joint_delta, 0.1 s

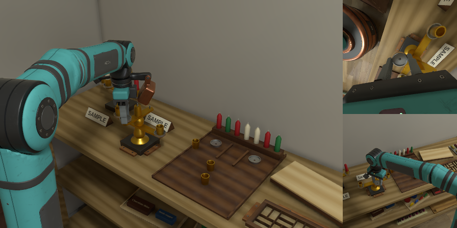R joints -35 0 105 0 75 80, 544 334 149, 0 0 -100, 71 70 0, 40. Camera -80 -537 782, 60 62 -51, 71 -70 -2

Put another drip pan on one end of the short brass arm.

R500501508500491500490
